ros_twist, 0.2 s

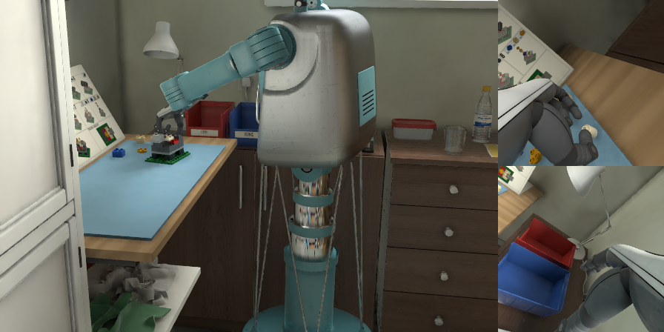R 300 -468 284, 0 0 -100, 100 0 0, 96, tips 15 -12 123, 21 106 124, 4 106 125. L 542 -29 28, 0 1 -100, -99 -12 0, 11, tips 17 -29 106, 18 -65 108, 6 -44 74. Base. Camera -590 1696 557, 41 -86 -29, -90 -43 0

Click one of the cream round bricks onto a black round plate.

right_twist: {linear: {x: 0.000, y: 0.000, z: 0.000}, angular: {x: 0.00, y: 0.00, z: 0.00}}
right_gripper: {position: 0.096}
right_thumb: {thumb_x: 0.000, thumb_y: 0.000, thumb_z: 0.000}
right_index: {index_x: 0.000, index_y: 0.000, index_z: 0.000}
right_middle: {middle_x: 0.000, middle_y: 0.000, middle_z: 0.000}
left_twist: {linear: {x: -0.005, y: 0.000, z: -0.007}, angular: {x: 0.00, y: 0.00, z: 0.00}}
left_gripper: {position: 0.011}
left_thumb: {thumb_x: 0.000, thumb_y: 0.000, thumb_z: 0.000}
left_index: {index_x: 0.000, index_y: 0.000, index_z: 0.000}
left_middle: {middle_x: 0.000, middle_y: 0.000, middle_z: 0.000}
cmd_vel: {linear: {x: 0.000, y: 0.000}, angular: {z: 0.00}}
